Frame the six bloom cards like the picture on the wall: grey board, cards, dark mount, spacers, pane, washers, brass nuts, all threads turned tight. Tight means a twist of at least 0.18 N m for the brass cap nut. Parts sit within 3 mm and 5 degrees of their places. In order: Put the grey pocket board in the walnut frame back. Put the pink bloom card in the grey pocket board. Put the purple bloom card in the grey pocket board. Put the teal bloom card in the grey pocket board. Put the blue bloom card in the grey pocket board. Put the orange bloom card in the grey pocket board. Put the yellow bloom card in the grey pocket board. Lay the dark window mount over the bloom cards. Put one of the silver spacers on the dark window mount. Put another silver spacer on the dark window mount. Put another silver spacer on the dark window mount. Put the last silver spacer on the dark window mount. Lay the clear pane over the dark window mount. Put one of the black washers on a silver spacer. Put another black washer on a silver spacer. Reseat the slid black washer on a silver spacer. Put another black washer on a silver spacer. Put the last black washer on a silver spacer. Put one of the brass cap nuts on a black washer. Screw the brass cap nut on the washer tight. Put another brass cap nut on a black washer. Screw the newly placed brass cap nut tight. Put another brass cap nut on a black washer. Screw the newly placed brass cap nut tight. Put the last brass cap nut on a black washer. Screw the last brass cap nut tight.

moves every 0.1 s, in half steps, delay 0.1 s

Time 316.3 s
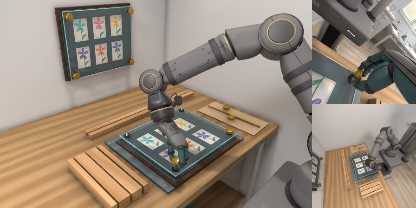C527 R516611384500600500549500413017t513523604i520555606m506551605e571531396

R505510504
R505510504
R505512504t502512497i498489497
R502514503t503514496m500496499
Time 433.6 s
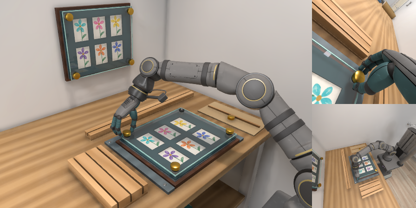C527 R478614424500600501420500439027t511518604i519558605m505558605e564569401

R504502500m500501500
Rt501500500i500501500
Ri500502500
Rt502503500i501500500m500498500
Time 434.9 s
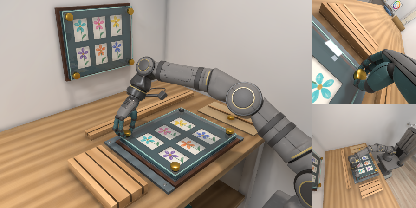C527 R479615424500600500428500431017t513524604i520556605m504554604e561573402

R501498497500556500500
R499498498500560500500
R500498500500560500500
R500498500501562502500
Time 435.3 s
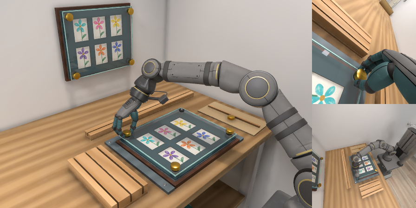C527 R479615424501600500410501457017t512525604i520555605m505554604e570561399

R500498500501562502500
R500498500501562502500
R499498498500560500500
R499498498500560500500
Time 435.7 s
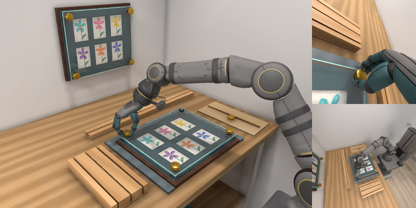C527 R479615424500600501401500490017t511525604i520556605m505554604e573554392

R500498500500560500500
R500496500501562502500
R500496500501562502500
R500498500501562502500
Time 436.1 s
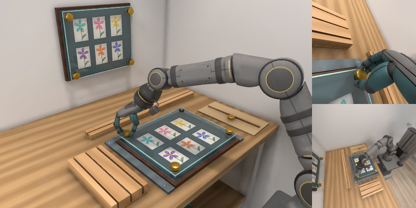C527 R479615424501600500403501523017t511525604i520556605m505554604e572550384

R498498501501560502500
R498498501501560502500
R498498501500560500500
R498498501500562500500
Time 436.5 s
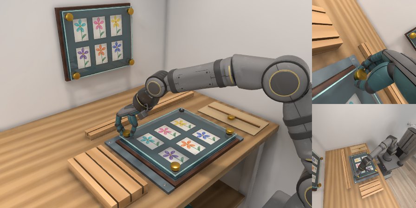C527 R479615424500600500416500554017t510525604i520555605m505554604e570548376

R498496501500560500500
R498496501501546502500
hold
hold
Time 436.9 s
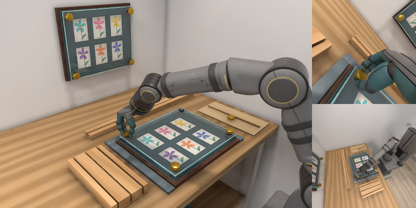C527 R479615424500600500434500575017t510525603i520555605m505554604e567548372

Rt508523491
hold
hold
R499498503500514500500
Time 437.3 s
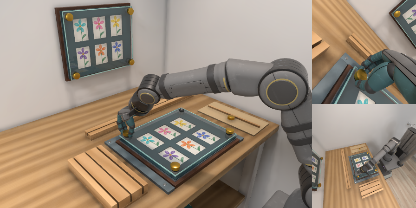C527 R479615424500600500438500578017t510525604i520555605m505554604e566549371

R499498503500530500500
R499498503500542500500
R499498503500546500500
R499498503502548499500
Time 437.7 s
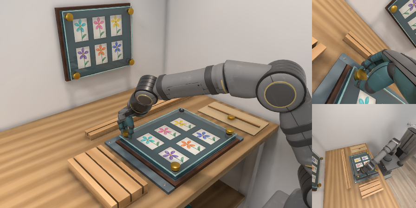C527 R479615424500600500450500587017t510525604i520555605m505554604e563550369

R501498502502546499500
R501498502502534499500
hold
R501498502500508500500
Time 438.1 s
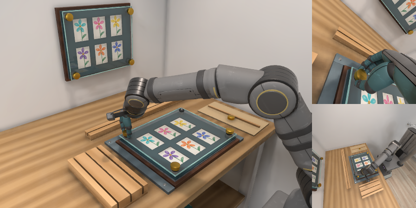C527 R479615424500600500470500595017t510525604i520555605m505554604e560552368

Rt508523491i498488496
hold
hold
R499498503500514500500
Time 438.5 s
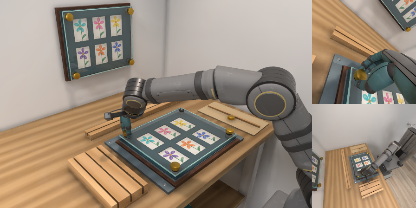C527 R479615424500600501473499596017t510525604i520555605m505554604e559552367

R499498503500526500500
R499498503500534500500
R501498502500536500500t509524491
R501498502500528500500
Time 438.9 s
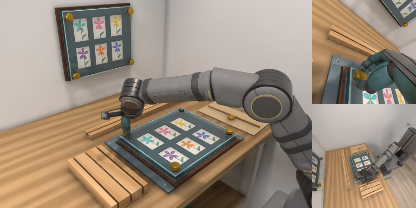C527 R479615424500600501483500598017t510525604i519555605m505554604e557554367

hold
hold
hold
hold
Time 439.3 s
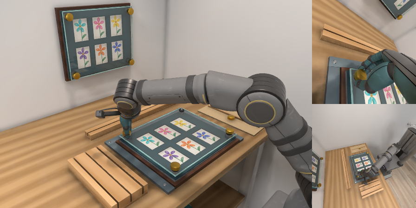C527 R479615424500600501494499600017t510525604i519555605m505554604e555556367

R501498502500514500500
R501498502500526500500
R499498503500534500500
R499498503500536500500
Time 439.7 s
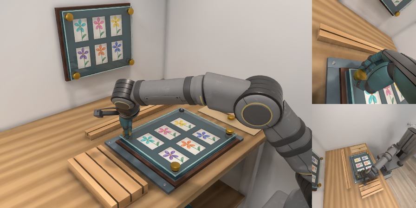C527 R479615424500600501504499600017t510525604i519555605m505554604e553558367

R501498502500528500500t510524490
R501498502
hold
hold
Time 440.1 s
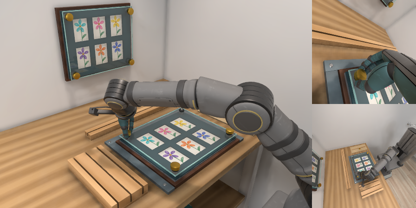C527 R479615424501600501516499599017t510525604i519555605m505554604e550561367

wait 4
Rt512524490i498487496
hold
R501498502498504501500
R499498503498518501500
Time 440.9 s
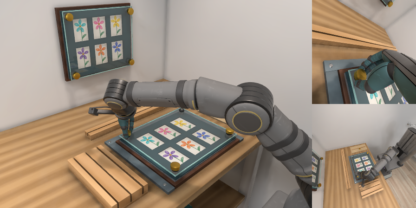C527 R479615424501600501516499599017t511525604i519555605m505554604e550561367

R499498503500536500500
R499498503500536500500
hold
R501498502
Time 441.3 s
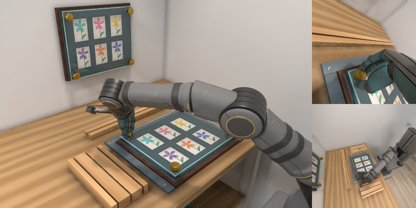C527 R479615424501600500531499595017t511525604i519555605m505554604e546566368

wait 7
Rt510521492i499489496m500493498
Rt505509498i499495499m500497499
Rt500499500i500501500m500501500
Rt500499500
